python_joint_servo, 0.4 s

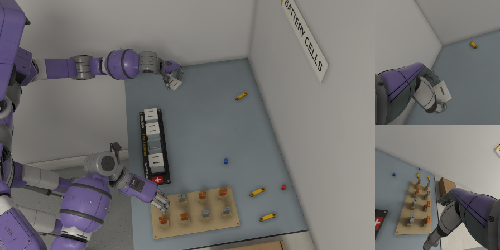R joints 96 59 -68 130 -136 99 -93, 478 -221 178, 0 0 -100, 91 -42 0, 96, tips 15 -12 123, 21 106 124, 4 106 125, -13 107 122. L joints 70 34 -30 87 13 -92 61, 617 325 91, 0 1 -100, -73 -68 -1, 47, tips 15 -14 124, 24 -76 126, 6 -76 125, -10 -42 56. Torso joints 395. Base. Camera 574 -674 1179, 5 58 -82, 99 -14 -4
right.servo_j([1.669, 1.029, -1.190, 2.275, -2.365, 1.726, -1.617])
right.gripper.move(0.096)
right.move_thumb(0.015, -0.012, 0.123)
right.move_index(0.021, 0.106, 0.124)
right.move_middle(0.004, 0.106, 0.125)
right.move_ring(-0.013, 0.107, 0.122)
left.servo_j([1.220, 0.597, -0.525, 1.516, 0.228, -1.601, 1.058])
left.gripper.move(0.047)
left.move_thumb(0.015, -0.014, 0.124)
left.move_index(0.024, -0.076, 0.126)
left.move_middle(0.006, -0.076, 0.125)
left.move_ring(-0.010, -0.042, 0.056)
torso.move(0.395)
base.move(0.000, 0.000, 0.000)

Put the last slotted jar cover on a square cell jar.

left.servo_j([1.159, 0.572, -0.601, 1.792, 0.264, -1.682, 1.028])
left.gripper.move(0.032)
left.move_thumb(0.016, -0.031, 0.122)
left.move_index(0.024, -0.068, 0.124)
left.move_middle(0.006, -0.068, 0.123)
left.move_ring(-0.010, -0.041, 0.057)
